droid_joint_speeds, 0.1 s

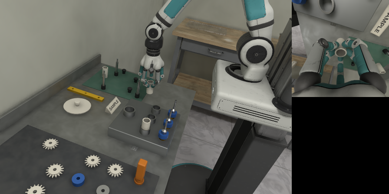R joints 0 20 131 -4 34 46, 429 -7 136, -8 -4 -100, 74 -67 -3, 26, tips 0 -19 146, 19 -6 146, 13 17 146, -12 18 146, -19 -7 146. Torso joints 734. Base. Camera 274 879 638, 15 -82 -54, -95 -27 15

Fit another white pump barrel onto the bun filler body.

[-0.62, -0.12, 0.05, 0.06, 0.19, 0.57, 0.93, 0.000, 0.000, 0.000, 0.000, 0.000, 0.000, 0.000, 0.000, 0.000, -0.010, -0.020, -0.011, 0.000, 0.000, 0.000, 0.000, 0.000, 0.000, 0.00]
